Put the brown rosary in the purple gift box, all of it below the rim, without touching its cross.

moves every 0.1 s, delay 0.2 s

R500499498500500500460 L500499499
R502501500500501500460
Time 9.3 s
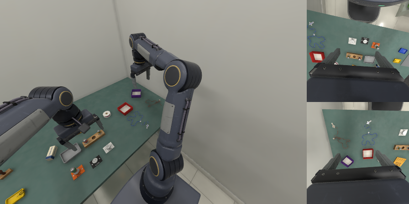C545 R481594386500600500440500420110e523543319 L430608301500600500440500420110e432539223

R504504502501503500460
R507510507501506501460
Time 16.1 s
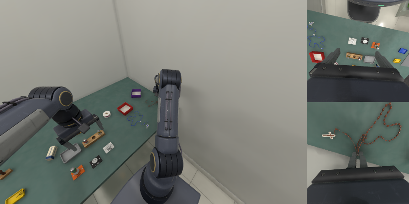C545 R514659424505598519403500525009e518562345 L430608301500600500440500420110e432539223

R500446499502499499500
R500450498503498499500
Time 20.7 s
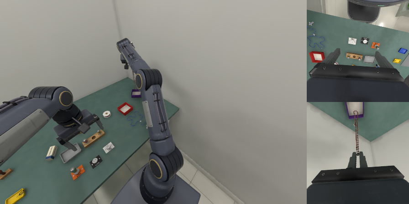C544 R456593448498579561400500497009e494560344 L429609305500600500439500420110e430540227

hold
hold
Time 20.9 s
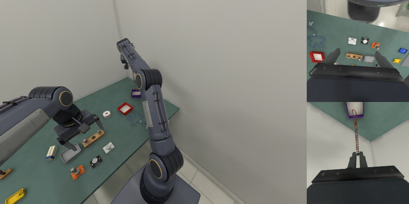C544 R456593448498579561400500497009e494560344 L429609305500600500439500420110e430540227

hold
hold
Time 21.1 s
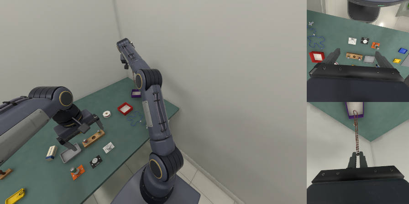C544 R456593448498579561400500497009e494560344 L429609305500600500439500420110e430540227

hold
hold
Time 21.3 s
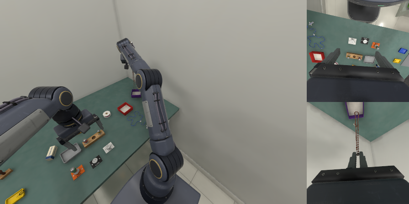C544 R456593448498579561400500497009e494560344 L429609305500600500439500420110e430540227

hold
hold
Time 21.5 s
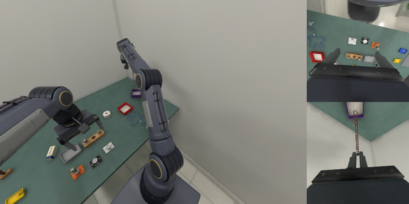C544 R456593448498579561400500497009e494560344 L429609305500600500439500420110e430540227

hold
hold
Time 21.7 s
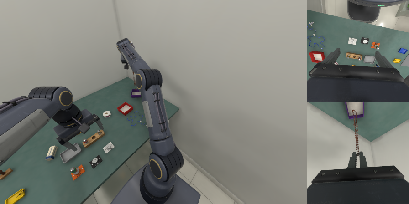C544 R456593448498579561400500497009e494560344 L429609305500600500439500420110e430540227

hold
hold
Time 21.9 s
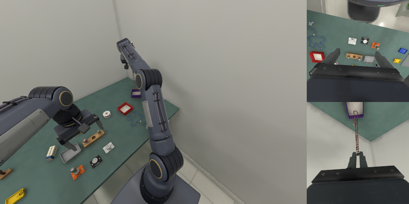C544 R456593448498579561400500497009e494560344 L429609305500600500439500420110e430540227

hold
hold
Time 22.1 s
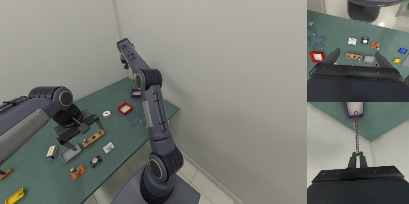C544 R456593448498579561400500497009e494560344 L429609305500600500439500420110e430540227

hold
hold
